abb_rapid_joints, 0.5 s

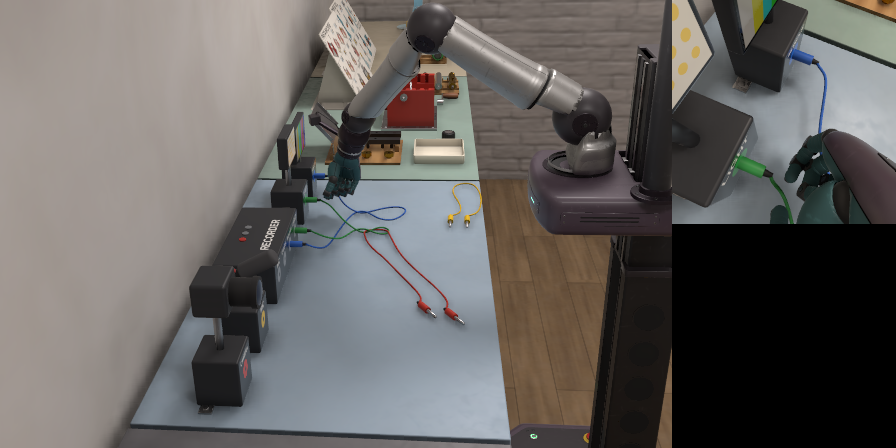R joints 2 59 -32 86 50 28 44, 617 -212 55, 35 44 -83, 0 -89 -46, 13, tips 18 27 107, 17 67 108, 7 43 74, -10 41 63, -21 39 59. Torso joints 803. Base. Camera 358 1635 864, 12 -90 -42, -99 -11 -4
MoveAbsJ [1.6,59.3,-32.2,85.8,49.8,28.0,43.6], vmax, fine, tool0;
g_MoveTo 12.6;
Set_thumb [17.5,27.4,106.7];
Set_index [17.4,66.8,107.7];
Set_middle [6.7,43.2,74.2];
Set_ring [-9.8,41.2,63.2];
Set_little [-21.3,38.8,59.1];
Set_torso [802.5];
Set_base [0.0,0.0,0.0];

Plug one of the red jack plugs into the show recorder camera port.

MoveAbsJ [0.0,44.5,-16.3,109.2,48.9,8.3,24.3], vmax, fine, tool0;
g_MoveTo 11.3;
Set_thumb [17.4,27.9,106.3];
Set_index [17.3,66.2,107.6];
Set_middle [6.7,43.1,73.9];
Set_ring [-9.8,40.2,65.9];
Set_little [-21.0,38.8,59.3];
Set_base [-0.6,0.1,0.0];
